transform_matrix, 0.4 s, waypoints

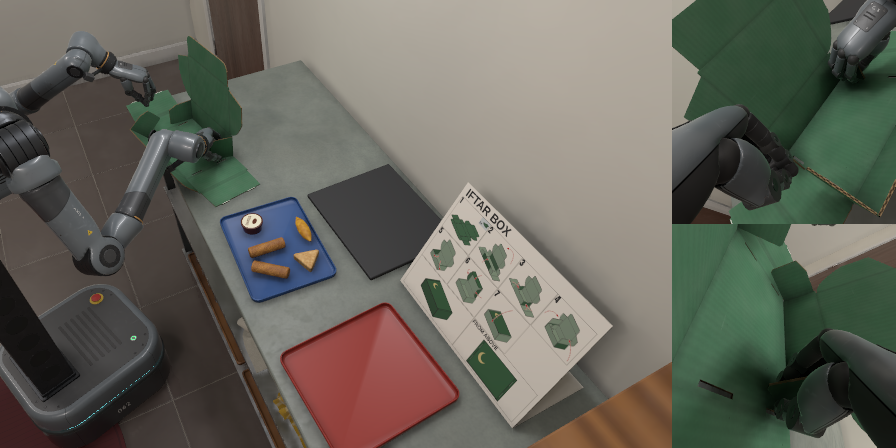R 558 -184 19, 48 -8 -87, 47 86 18, 0, tips 13 40 121, 24 53 122, 6 57 123, -14 60 121. L 508 76 112, 7 -7 -99, -83 54 -10, 0, tips 14 -46 120, 24 -51 124, 6 -54 125, -13 -53 121. Base. Camera -158 -1345 1128, 50 47 -73, 69 -73 0
right matrix: -0.735 0.474 0.485 0.558 0.501 0.861 -0.083 -0.184 -0.457 0.182 -0.871 0.019; gripper: 0.000; thumb: 0.013 0.040 0.121; index: 0.024 0.053 0.122; middle: 0.006 0.057 0.123; ring: -0.014 0.060 0.121
left matrix: -0.548 -0.833 0.073 0.508 -0.836 0.544 -0.070 0.076 0.019 -0.100 -0.995 0.112; gripper: 0.000; thumb: 0.014 -0.046 0.120; index: 0.024 -0.051 0.124; middle: 0.006 -0.054 0.125; ring: -0.013 -0.053 0.121
base: 0.000 0.000 0.000

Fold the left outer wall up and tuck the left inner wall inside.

right matrix: -0.747 0.478 0.462 0.555 0.499 0.862 -0.084 -0.183 -0.438 0.168 -0.883 0.005; thumb: 0.019 0.051 0.117; index: 0.024 0.048 0.121; middle: 0.006 0.056 0.123; ring: -0.014 0.057 0.120
left matrix: -0.730 -0.669 0.141 0.517 -0.681 0.695 -0.231 0.109 0.057 -0.265 -0.963 0.114; gripper: 0.047; thumb: 0.015 -0.015 0.122; index: 0.026 -0.078 0.125; middle: 0.006 -0.078 0.125; ring: -0.015 -0.076 0.121
